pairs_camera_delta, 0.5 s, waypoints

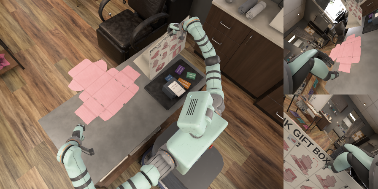R 183 -393 1191, -17 31 94, -70 -71 11, 0, tips 11 32 103, 17 41 104, 2 42 104. L -293 195 910, -6 30 95, 12 95 -29, 24, tips 12 -21 105, 18 -57 105, 4 -57 105. Base. Camera 1252, 4 -46 -89

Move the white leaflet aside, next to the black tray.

R: position x=+36 y=-57 z=+32 rotation rx=+0.6 ry=+0.0 rz=-0.5 thumb thumb_x=+4 thumb_y=+31 thumb_z=-18 index index_x=-1 index_y=-20 index_z=-12 middle middle_x=+3 middle_y=-11 middle_z=-6 | L: position x=+0 y=+0 z=+0 rotation rx=+0.0 ry=+0.1 rz=+0.0 grip=-1 thumb thumb_x=+1 thumb_y=+0 thumb_z=-1 middle middle_x=+0 middle_y=+0 middle_z=+0 | base forward=+0 left=+0 turn_left=+0.0
